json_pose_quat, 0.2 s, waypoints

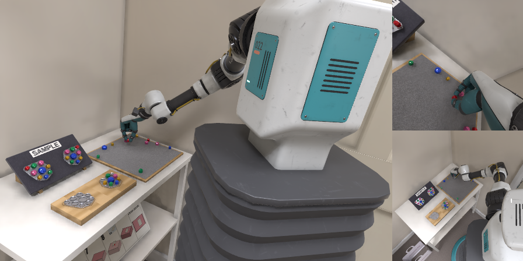R 263 -665 50, 1 0 -100, 78 -63 1, 0, tips 15 36 124, 16 58 125, 7 44 63, -10 42 56, -22 41 51. Base. Camera 316 467 591, -27 -88 -38, -96 23 15
{"arm": {"position": [0.263, -0.665, 0.050], "rotation": [0.003, 0.902, 0.432, 0.002], "gripper": 0.000, "thumb": [0.015, 0.036, 0.124], "index": [0.016, 0.058, 0.125], "middle": [0.007, 0.044, 0.063], "ring": [-0.010, 0.042, 0.056], "little": [-0.022, 0.041, 0.051]}, "base": [0.000, 0.000, 0.000]}

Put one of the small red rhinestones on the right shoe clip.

{"arm": {"position": [0.286, -0.574, 0.066], "rotation": [0.001, 0.857, 0.515, 0.000], "thumb": [0.017, 0.048, 0.120], "index": [0.018, 0.047, 0.122], "middle": [0.007, 0.045, 0.062], "ring": [-0.011, 0.042, 0.056], "little": [-0.021, 0.041, 0.051]}}
